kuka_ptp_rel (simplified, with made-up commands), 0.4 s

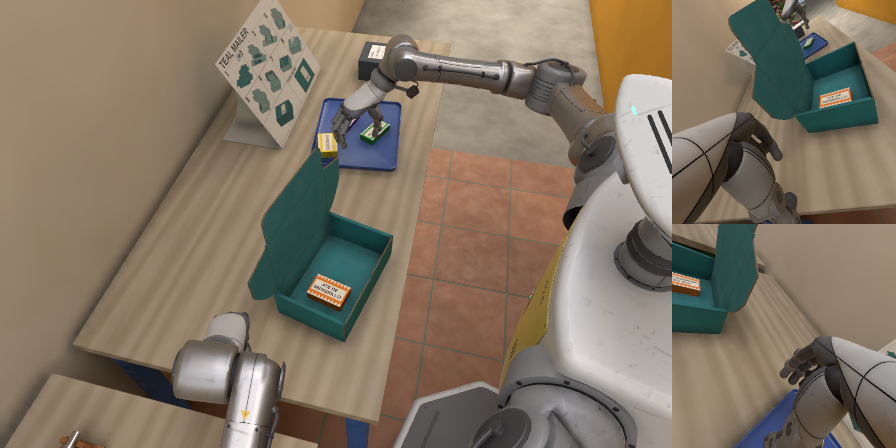R joints 30 68 -24 100 88 -64 -22, 632 -417 132, -1 1 -100, 68 73 0, 71, tips 11 7 134, 24 95 135, 7 94 136, -11 95 131. L joints 36 67 -44 132 64 -58 14, 533 205 138, 0 0 -100, -59 81 0, 28, tips 15 -20 122, 16 -82 124, 7 -47 80, -11 -44 71. Torso joints 714. Base. Camera 194 414 957, 33 -53 -78, -87 -50 -3

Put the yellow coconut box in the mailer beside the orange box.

R: PTP_REL {A1 10.97, A2 -8.39, A3 -4.27, A4 -19.82, A5 -5.87, A6 0.12, A7 0.23}
R: GRIP(71.8)
L: PTP_REL {A1 -0.03, A2 0.04, A3 0.03, A4 0.08, A5 -0.03, A6 0.00, A7 0.04}
L: GRIP(28.7)
